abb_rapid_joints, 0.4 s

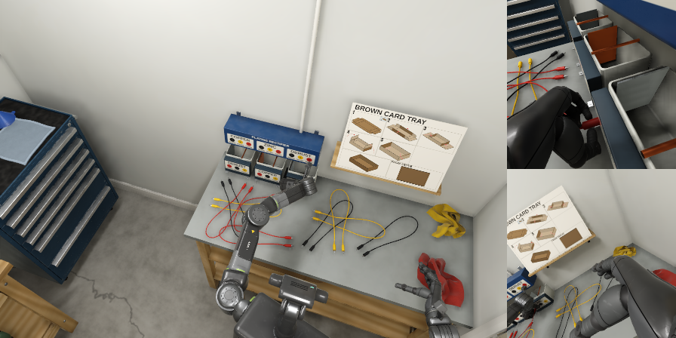R joints 110 89 -58 123 -77 56 -93, 426 -264 374, 31 85 -42, 94 -34 0, 96, tips 15 -12 123, 21 106 124, 4 106 125, -13 107 122, -28 104 102. L joints 104 22 -112 45 -112 86 -36, 715 353 41, 43 7 -90, 31 -95 8, 7, tips 15 -31 106, 18 -61 108, 7 -45 63, -10 -43 56, -22 -41 51. Torso joints 194. Base. Camera -238 -90 1602, 48 34 -81, 56 -83 -1
T_ROB_R: MoveAbsJ [109.5,88.5,-57.5,122.6,-77.1,56.4,-93.1], vmax, fine, tool0;
T_ROB_R: g_MoveTo 96.0;
T_ROB_R: Set_thumb [15.0,-12.1,123.1];
T_ROB_R: Set_index [21.1,105.7,124.2];
T_ROB_R: Set_middle [4.0,106.3,125.3];
T_ROB_R: Set_ring [-12.5,106.7,121.6];
T_ROB_R: Set_little [-28.1,104.4,102.2];
T_ROB_L: MoveAbsJ [103.7,21.6,-111.8,45.3,-112.3,86.3,-36.2], vmax, fine, tool0;
T_ROB_L: g_MoveTo 6.6;
T_ROB_L: Set_thumb [15.3,-31.5,105.5];
T_ROB_L: Set_index [18.0,-61.4,107.9];
T_ROB_L: Set_middle [6.6,-44.8,62.9];
T_ROB_L: Set_ring [-9.9,-42.6,56.3];
T_ROB_L: Set_little [-21.9,-41.4,51.3];
Set_torso [193.9];
Set_base [0.0,0.0,0.0];

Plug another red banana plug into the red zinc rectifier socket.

T_ROB_R: Set_thumb [14.9,-12.0,123.1];
T_ROB_L: MoveAbsJ [104.0,21.9,-111.8,45.8,-112.3,86.6,-36.1], vmax, fine, tool0;
T_ROB_L: g_MoveTo 9.9;
T_ROB_L: Set_thumb [17.3,-29.5,106.5];
T_ROB_L: Set_index [17.4,-64.3,107.7];
T_ROB_L: Set_middle [6.6,-42.9,72.8];
T_ROB_L: Set_ring [-9.8,-41.5,63.9];
T_ROB_L: Set_little [-21.9,-40.3,57.3];
